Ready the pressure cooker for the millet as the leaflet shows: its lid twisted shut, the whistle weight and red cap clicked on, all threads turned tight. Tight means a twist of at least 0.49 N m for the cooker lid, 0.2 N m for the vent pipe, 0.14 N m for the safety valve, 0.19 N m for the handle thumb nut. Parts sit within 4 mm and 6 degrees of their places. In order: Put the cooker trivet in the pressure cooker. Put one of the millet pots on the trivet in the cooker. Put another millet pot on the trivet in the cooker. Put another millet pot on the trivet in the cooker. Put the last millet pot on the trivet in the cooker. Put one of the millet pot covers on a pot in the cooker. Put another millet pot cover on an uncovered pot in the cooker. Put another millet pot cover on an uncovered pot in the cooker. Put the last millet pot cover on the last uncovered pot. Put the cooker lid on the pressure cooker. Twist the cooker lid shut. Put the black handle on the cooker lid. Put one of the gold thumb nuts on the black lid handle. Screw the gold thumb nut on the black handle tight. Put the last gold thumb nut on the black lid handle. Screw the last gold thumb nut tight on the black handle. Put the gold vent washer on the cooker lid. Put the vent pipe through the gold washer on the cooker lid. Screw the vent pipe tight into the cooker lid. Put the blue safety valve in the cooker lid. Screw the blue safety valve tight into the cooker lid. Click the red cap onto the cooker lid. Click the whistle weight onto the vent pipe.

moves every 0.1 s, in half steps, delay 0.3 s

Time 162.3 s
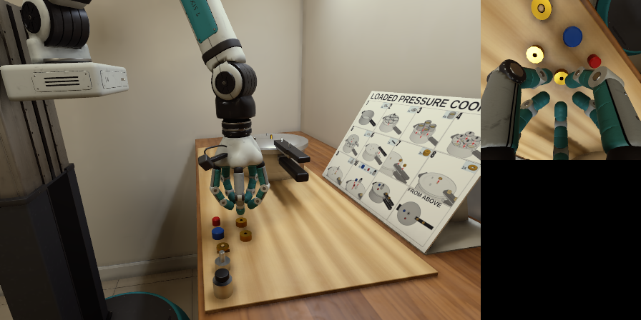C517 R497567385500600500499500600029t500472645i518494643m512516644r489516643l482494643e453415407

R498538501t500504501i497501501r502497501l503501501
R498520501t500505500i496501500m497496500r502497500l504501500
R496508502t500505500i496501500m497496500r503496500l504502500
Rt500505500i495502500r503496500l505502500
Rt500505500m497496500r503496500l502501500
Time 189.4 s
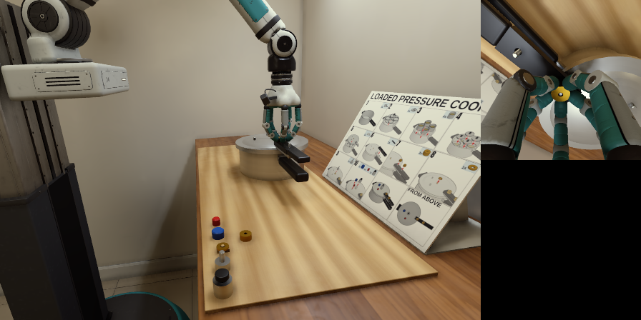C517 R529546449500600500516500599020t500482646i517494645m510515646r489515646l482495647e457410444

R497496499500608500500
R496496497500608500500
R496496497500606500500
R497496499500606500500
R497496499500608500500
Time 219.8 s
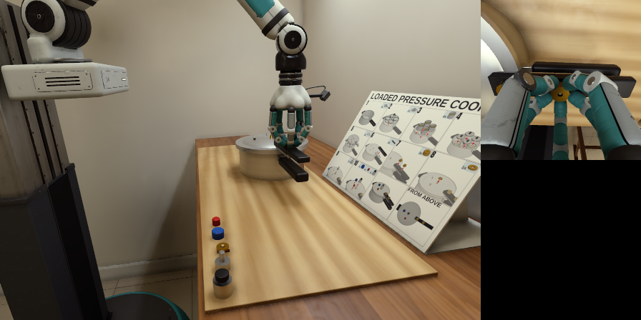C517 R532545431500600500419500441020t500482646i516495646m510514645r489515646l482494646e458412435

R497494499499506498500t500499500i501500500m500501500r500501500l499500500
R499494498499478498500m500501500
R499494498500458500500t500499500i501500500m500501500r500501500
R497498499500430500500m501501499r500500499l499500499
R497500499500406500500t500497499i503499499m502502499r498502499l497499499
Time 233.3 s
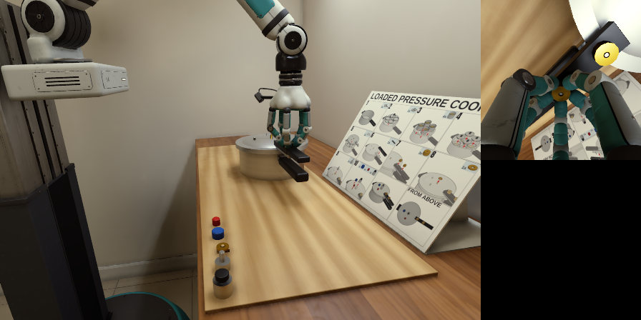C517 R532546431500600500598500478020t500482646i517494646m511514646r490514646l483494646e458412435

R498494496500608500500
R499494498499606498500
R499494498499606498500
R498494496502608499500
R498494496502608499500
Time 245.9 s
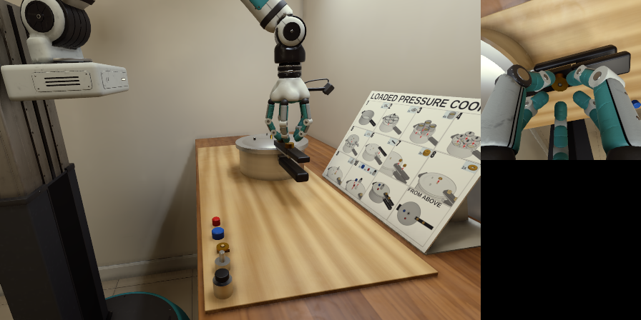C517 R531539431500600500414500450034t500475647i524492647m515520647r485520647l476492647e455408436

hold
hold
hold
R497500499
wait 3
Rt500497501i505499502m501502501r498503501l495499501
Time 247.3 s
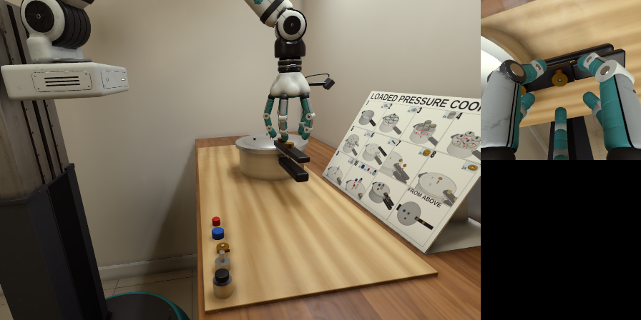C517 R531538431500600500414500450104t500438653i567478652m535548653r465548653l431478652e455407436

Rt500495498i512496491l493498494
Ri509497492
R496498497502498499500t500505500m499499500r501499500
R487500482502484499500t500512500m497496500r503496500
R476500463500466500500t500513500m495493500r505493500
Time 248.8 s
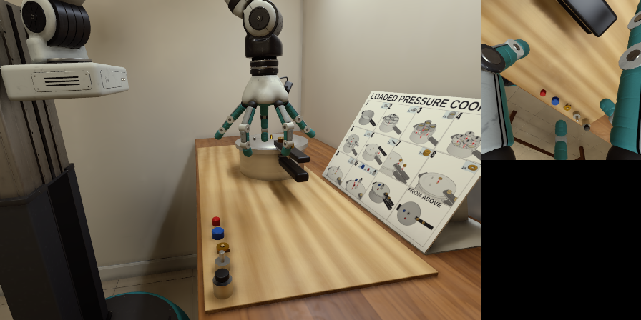C517 R511539398500600500506500400113t500432647i609464632m537552647r464550647l388464630e445401420

R474512459498460501500t500508500m493491500r507490499
R464524444500446500500t500508500m493490498r507490495
R453540429500432500500t500509500m493490494r507490491
R448554419500422500500t500510500m493490490r506491489
R443562414500418500500t500511498m493491488r506492490
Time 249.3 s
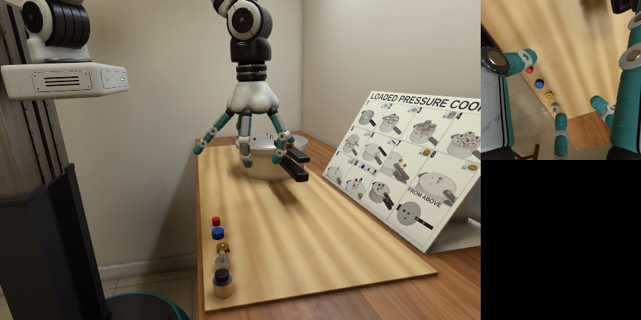C517 R502544385500600500550500413079t500446647i609464632m527537646r475534644l388464630e444402413

R447562417499420498500t500511494m494492491r505492494
R456560432499434498500t500511490m498497495r502497497
R469558453498452501500t500511488m498497498r502497499
R482556477498472501500t500511491m498497499
R495548494t500507497m499498499r501499499
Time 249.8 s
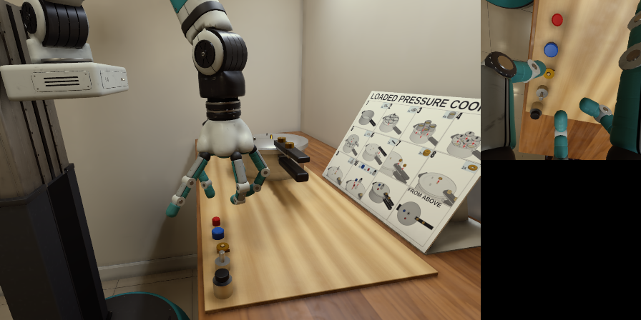C517 R490560364500600501593500463049t500463640i609464632m518525633r483523633l388464630e444411398

R498528501t500499502i502500498m497497498r503497498l502501502
R498510501t500496501i504499497m499499500r501499500l499500499
Rt500500498
Rt500504497r499501501
hold
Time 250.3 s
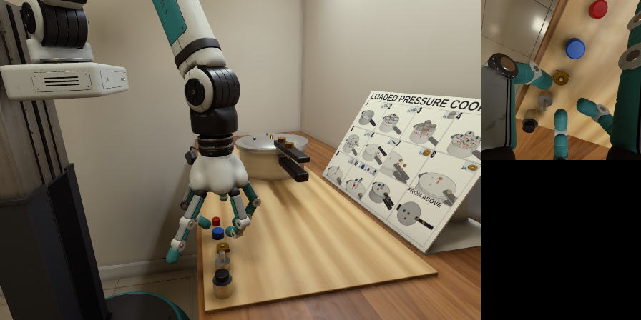C517 R489569362500600500596500471041t500468635i609465633m516522632r485521632l389464630e447419393

Rt500503499
Rt500502500
hold
hold
R497496504
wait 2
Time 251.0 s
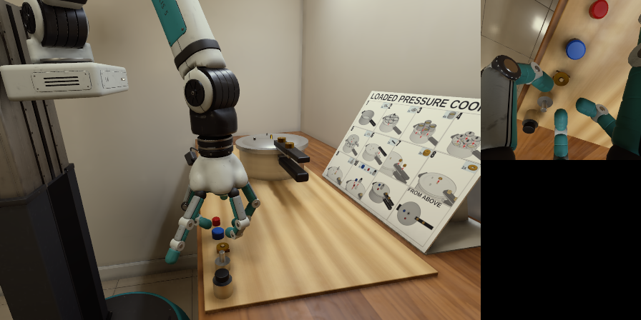C517 R488569362500600500596500471038t500473633i613463629m516522633r484522633l387464629e447419393

hold
R498522501t500502500m498497500r501498500
R496546502t500502499i499500501m499498499r501498499l502500502
R496548502t500501500i500499500m500499500r501499500l500500501
R500532500t500504500i500500499m498497500r502497500
R498518501m497497500r503497500
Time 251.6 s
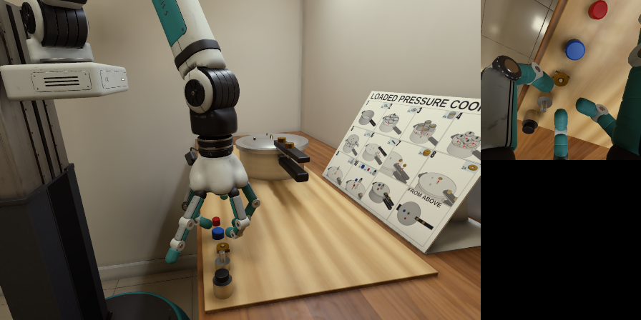C517 R488572362500600500596500471037t500474633i613463629m515521633r484521633l387464629e449422392

Rt500504500i500501500m497496500r503496500
Rt500504500m497496500r503496500
Rt500504500i503499497m497496500r503496500
Rt500504500m497496500r503496500
Rt500505500m497496500r503496500
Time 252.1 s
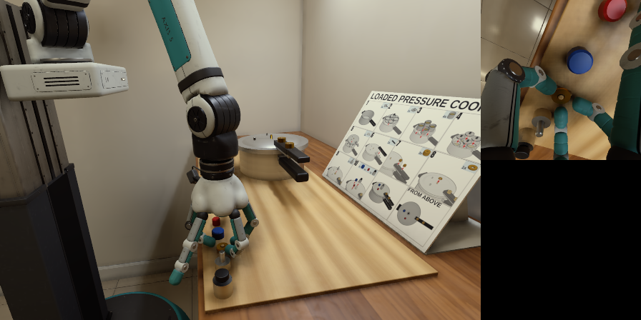C517 R488579362500600500596500471027t500479632i610464632m513517632r487518632l388464631e450426391

Rt500505500m497496500r503496500
Rt500502500m497496500r503496500
Rt500502498i502499498m499498498r501498498
R498492501t500503496i499500501m498497496r502497496l502500502
R496482502i497501503l505501504
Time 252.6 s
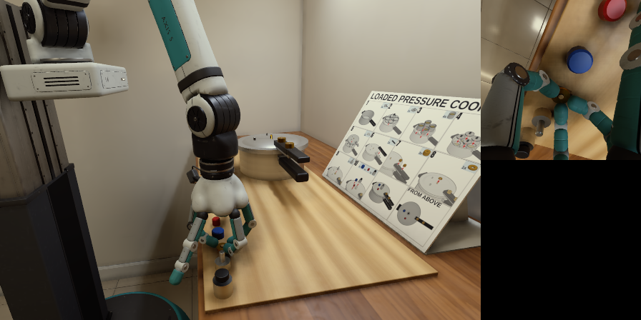C517 R488579362500600500596500471017t500484634i610464632m510513634r490513634l389464631e450426391

R496460502i496501503m498498498l506502505
R496444502i496502503r502498498l505502504
R499428503t500503498i497501503l506502504
R500424509500496500500i495502504l506502504
R508426530500486500500i494502504l506502504
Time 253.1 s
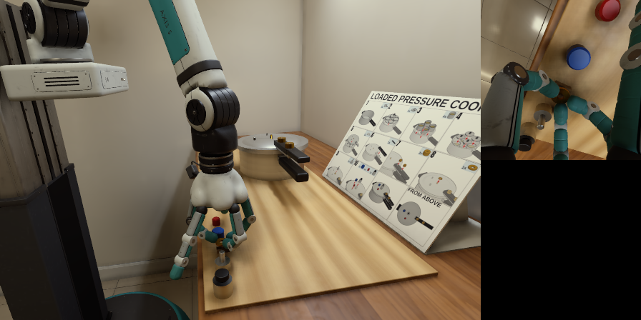C517 R488572362500600500596500471017t500483633i606466635m509513633r490513633l394466635e448420393

R515434555500472500500i496501503l506502504
R522442578500462500500t500504498i497501502l506502504
R525446590500456500500i497501502
R527448593500452500500i498501501l504501502
R527448593500452500500
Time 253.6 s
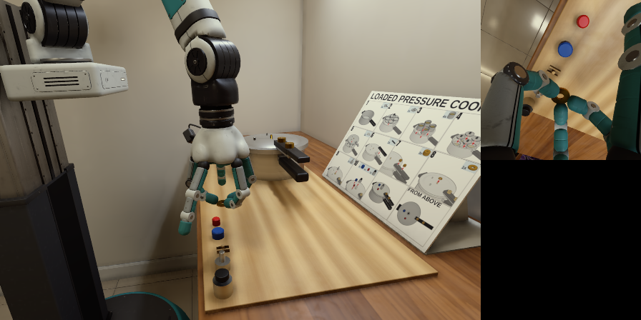C517 R491554373500600500599500488017t500483633i600467640m509513633r490513633l402468641e443406403

R524454593500454500500i498501501m498497498r502497498
R524460586502456499500
R519472567503466501500i497501502
R514482549501474502500
R514490547500476500500
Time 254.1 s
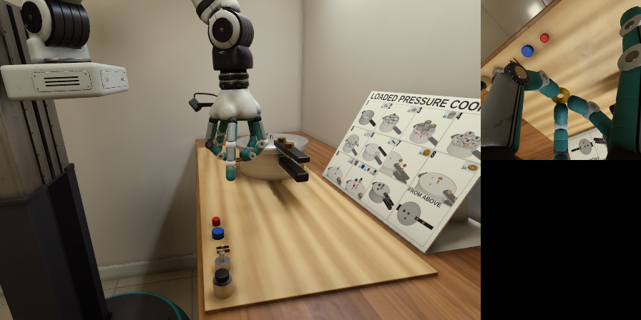C517 R498542395500600499596500527017t500483633i597469641m509513633r490513633l407470643e441397419

R516490557502472499500
R521490576502462499500
R527490593500452500500
R530492605500446500500
R531492607502446499500
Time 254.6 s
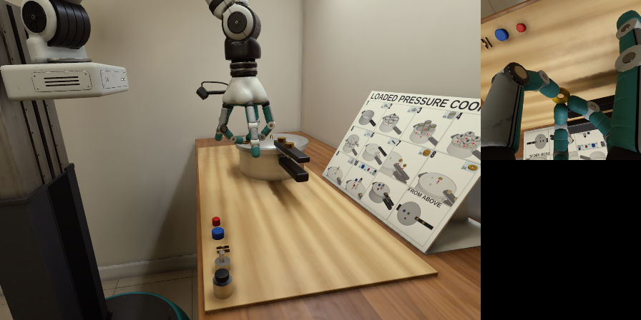C517 R504538413500600500583500556017t500483633i595469643m509513633r490513633l407469643e442396427

R530492605502446499500
R530492603502448499500
R530494603500448500500
R530494603500446500500
R532494604502446499500
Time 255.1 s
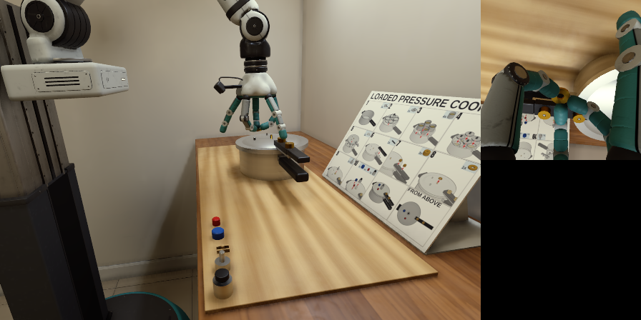C517 R512537439500600500550500587017t500483633i595470643m509513633r490513633l407469643e445397440

R531494603502448499500
R530496599502448499500
R525504590500454500500
R517522558502470499500
R507538523502486499500
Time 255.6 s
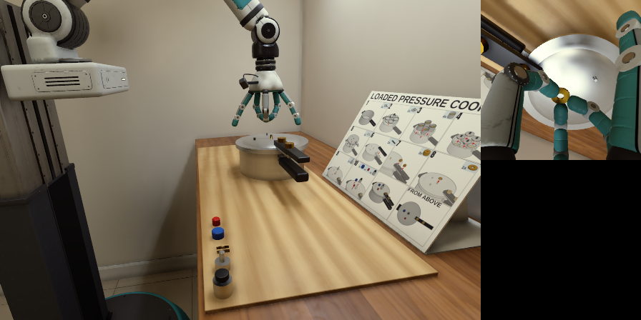C517 R520536467500600499503501600017t500483633i595470643m509513633r490513633l407469643e449402453

R501532502
hold
hold
hold
hold
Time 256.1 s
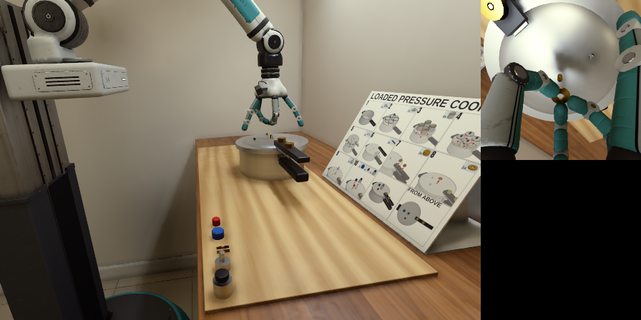C517 R524542478500600500483500599017t500483633i595470643m509513633r490513633l407469643e453408458

hold
hold
R498500496
R499500494
hold
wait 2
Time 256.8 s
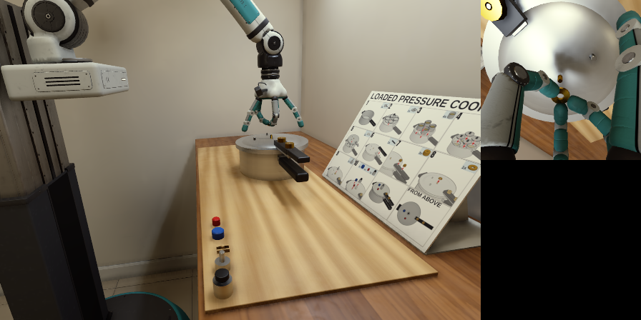C517 R524542477500600500484500599017t500483633i595470643m509513633r490513633l407469643e453408458

R498514496
R498530496
R498536496
R498528496
R496520497
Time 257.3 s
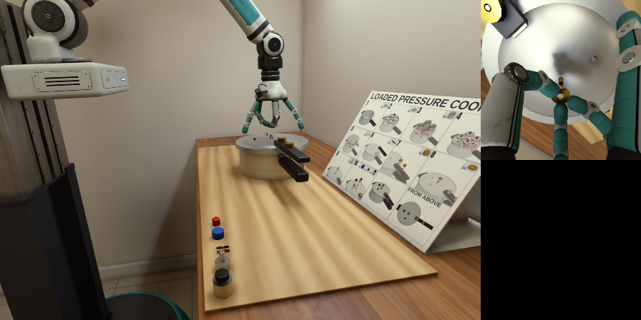C517 R524545477500600500484500599017t500483633i595470643m509513633r490513633l407469643e454410458

R496516497
R497514499
R499516498
hold
R498502496
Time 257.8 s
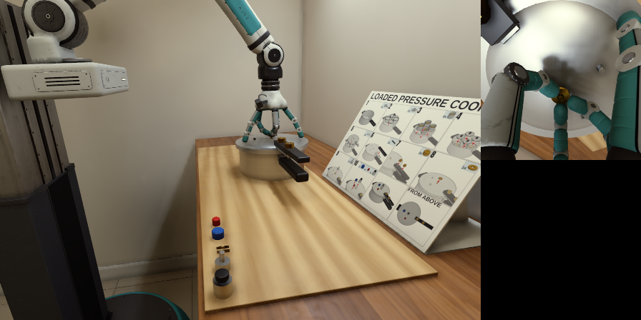C517 R524552477500600500484500599017t500483633i595470643m509513633r490513633l407469643e457414459

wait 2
Rt500503497m499498498r502498498
Rt500501499m500499499r501499499
Rt500499500m500501500r500501500
Rm500501500r499501500
Rt500498500m501501500
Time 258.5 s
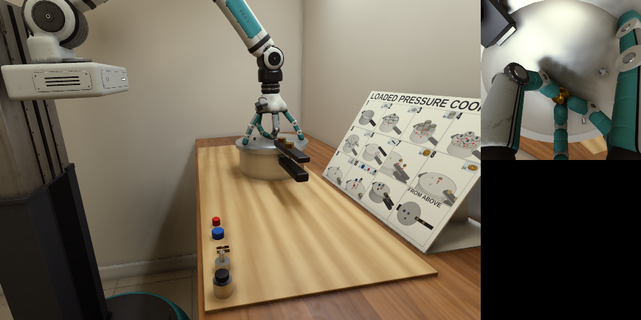C517 R524553477500600500484500599017t500483633i595469643m510513633r490514633l406469642e457415459

Rt500498500m501501500r499501500
Rt500496500m502503500r498503500
Rt500495500i505498497m503505500r497504500l495498497
Ri506498496m503504500l488496492
Ri514495489l487496491
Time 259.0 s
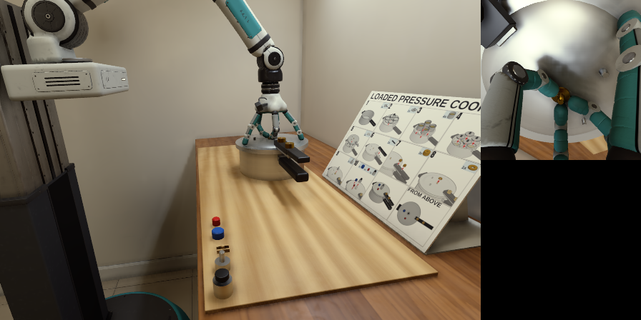C517 R524553477500600500484500599020t500481633i595470643m510514633r489515633l406469642e457415459

R499494498i514495489l488496491
R499480498l491497493
R499464498
R499448498
R497438499
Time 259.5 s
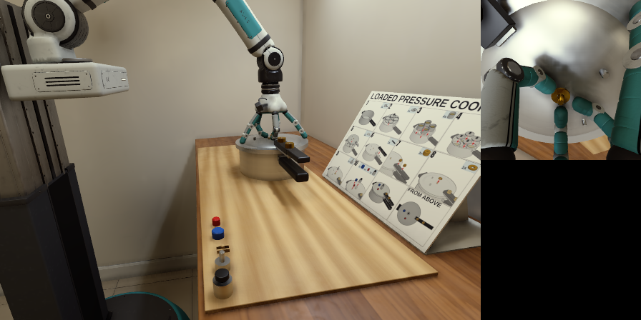C517 R524552477500600500484500599030t500477633i611464631m513519633r487518633l390464632e457414459

R497444499
R498458496
R498476496
hold
R499498498
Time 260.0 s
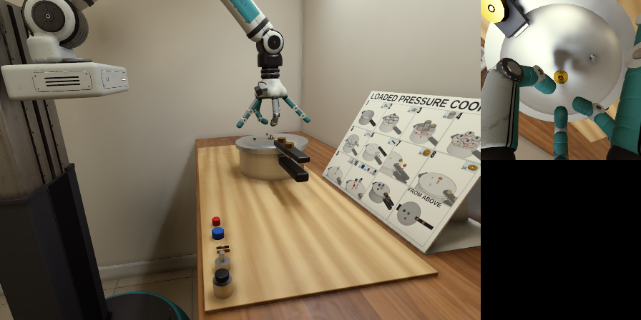C517 R524539477501600500484500599030t500477633i613463630m513519633r487518633l387463629e451406457

hold
hold
Rt500492506i497501503m505506506r495507506l503501503
Rt500473515i488504509m517523515r483523515l512504509
Rt500453516i479507514m530541516r470541516l521507514
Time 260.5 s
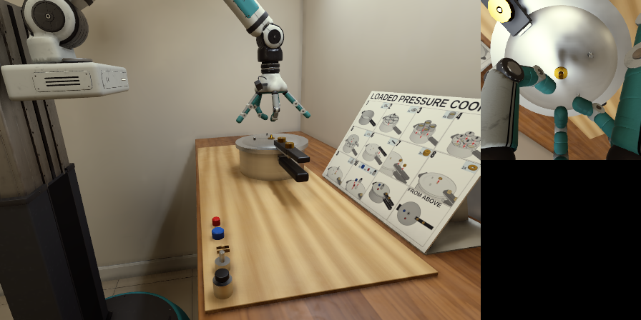C517 R524538477500600500484500599030t500477633i613463630m513519633r487518633l388463630e451406457

Rt500447508i477508514m531543509r469543509l523508514
Rt500459500i483505509m525535499r475535499l517505509
Rt500476496m514519496
Rt500490498l504501502
hold
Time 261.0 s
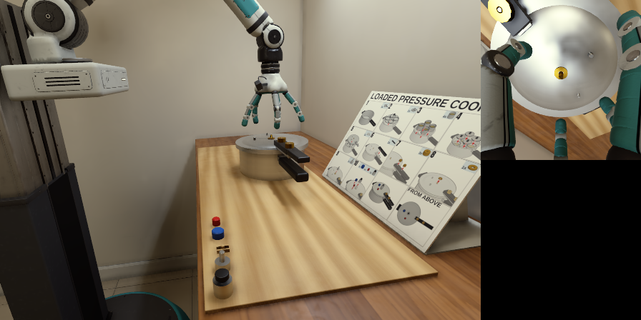C517 R524538477500600500484500599143t500420649i590471645m546564649r454564649l411471645e451406457

Rr499501500
R494498483500502500500t500511500i496501500m498497500r502497500l504501500
R486498458500506500500t500513500i493503500m496494500r504494500l507502500
R478498426500510500500i491503500m494492500r506491500l509503500
R470498397500516500500t500507500i490503500m494492500r506491500l510503500
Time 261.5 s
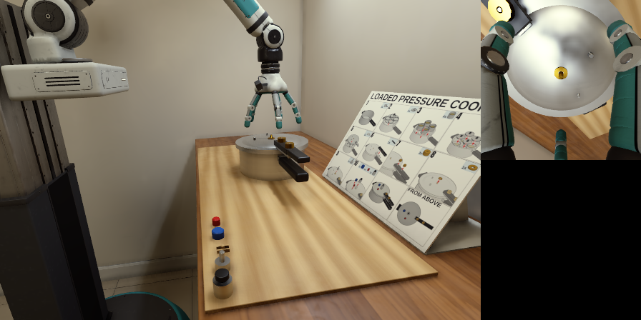C517 R524538476500600500484500599158t500412647i585472647m552572647r448572647l415472647e451405457

R467500376500520500500t500505500i490503500m494492500r506491500l510504500
R464500369500520500500t500505500i490504500m494491500r507491500l510504500
R464500369500520500500t500504500i489504500m494491500r507491500l510504500
R462498370500520500500t500505500i489504500m494491500r507491500l510503500
R463500371498520501500t500506500i489503500m493491500r507491500l510503500
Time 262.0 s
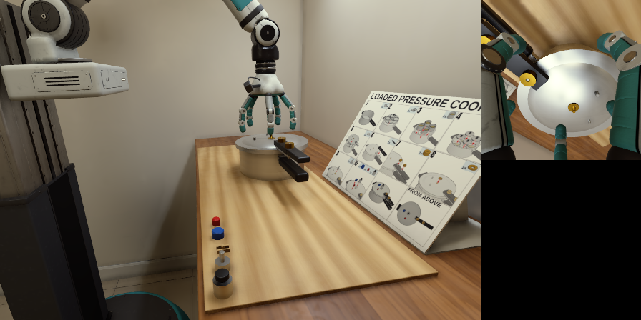C517 R516538449500600500499500600130t500427647i570477647m543559647r457559647l430477647e447400444

R464500373498520501500t500507500i489503500m493491500r507491500l510503500
R470502390498518501500t500508500i489503500m493491500r507490500l511503500
R475506415498514501500t500508500i489504500m493491500r507490500l511503500
R481510438498510501500t500509500i489504500m493491500r507490500l511504500
R486510451500508500500t500508500i489504500m493490500r507490500l511504500
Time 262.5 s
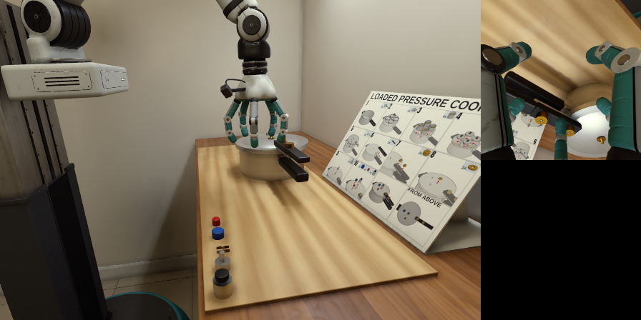C517 R507538416500600500517499599102t500436647i554482647m534546647r467545647l445482647e443397428

R484516443500508500500t500509500i488504500m493490500r507490500l511504500
R476526418497512499500t500509500i488504500m493490500r507490500l512504500
R470538397497516499500t500511500i488504500m493490500r507490500l512504500
R467544385500518500500t500511500i488504500m493490500r506491500l512504500
R466546379500520500500t500512499i494502499m496495499r503495499l506502499
